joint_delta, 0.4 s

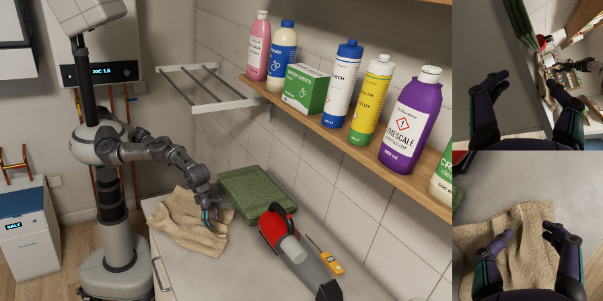R joints 113 34 -90 49 76 -71 58, 275 -615 91, 19 -35 -92, -80 -60 6, 35, tips 0 -24 96, 8 23 97, -8 23 97. L joints 50 9 103 101 8 22 14, 321 -176 23, 38 -92 -8, -43 -25 87, 45, tips 0 29 96, 8 -28 97, -8 -28 97. Torso joints 275. Camera -66 -1328 843, 40 76 -51, 90 -43 6

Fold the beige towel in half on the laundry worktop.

R478540537476528557479493t500504500i500496500m500496500 L500500500500500500500501t500500500i500500500m500500500
